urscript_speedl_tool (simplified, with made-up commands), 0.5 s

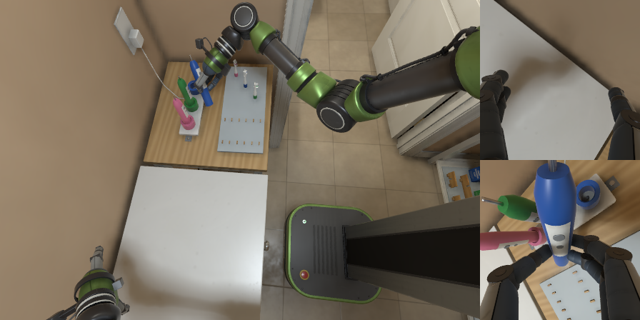R -159 634 498, -48 87 -9, 52 37 77, 18, tips 0 -17 144, 12 19 146, -12 16 146. L -344 593 -72, -39 92 7, -39 -24 89, 126, tips 0 75 145, 12 -74 147, -12 -74 147. Base. Camera 761, -6 93 35, 100 7 0

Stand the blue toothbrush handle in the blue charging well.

right: speedl(in_tool([0.108, 0.036, 0.007, 0.11, 0.52, -0.88]), a=5)
right: rq_move(249)
right: set_thumb([0.000, 0.000, 0.000])
right: set_index([0.000, 0.000, 0.000])
right: set_middle([0.000, 0.000, 0.000])
left: speedl(in_tool([0.000, 0.000, 0.000, 0.00, 0.00, 0.00]), a=5)
left: rq_move(0)
left: set_thumb([0.000, 0.000, 0.000])
left: set_index([0.000, 0.000, 0.000])
left: set_middle([0.000, 0.000, 0.000])
set_base([0.000, 0.000, 0.000])
